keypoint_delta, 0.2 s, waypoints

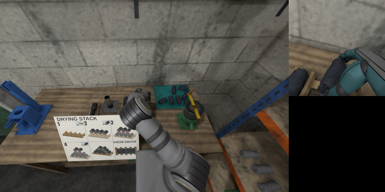R -68 673 572, -48 86 16, 24 -4 97, 80, tips 10 -7 103, 19 87 103, 4 86 104. Base. Head -3 50. Camera 761, 0 77 64, 100 0 0

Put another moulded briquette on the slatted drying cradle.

R475513499522500480479507456t498514501i499481502m500481499 B500500500 E500500
